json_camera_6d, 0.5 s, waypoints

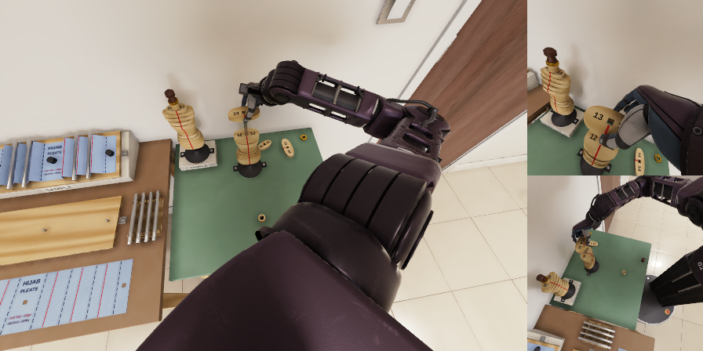R -53 -181 600, -42 51 75, -17 -86 48, 27, tips 12 12 105, 12 66 106, 5 37 52, -8 35 47, -18 35 42. Base. Head -49 61. Camera 730, 0 -49 -87
{"arm": {"position": [-0.053, -0.181, 0.600], "rotation": [-0.893, -0.072, -0.445, -0.171, -0.859, 0.483], "gripper": 0.027, "thumb": [0.012, 0.012, 0.105], "index": [0.012, 0.066, 0.106], "middle": [0.005, 0.037, 0.052], "ring": [-0.008, 0.035, 0.047], "little": [-0.018, 0.035, 0.042]}, "base": [0.000, 0.000, 0.000], "head": [-0.858, 1.058]}

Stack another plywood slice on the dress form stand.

{"arm": {"position": [-0.054, -0.165, 0.627], "rotation": [-0.893, -0.073, -0.445, -0.171, -0.858, 0.484], "gripper": 0.012, "thumb": [0.013, 0.028, 0.102], "index": [0.014, 0.049, 0.103], "middle": [0.005, 0.037, 0.052], "ring": [-0.008, 0.034, 0.048], "little": [-0.018, 0.035, 0.042]}, "base": [0.000, 0.000, 0.000], "head": [-0.857, 1.058]}
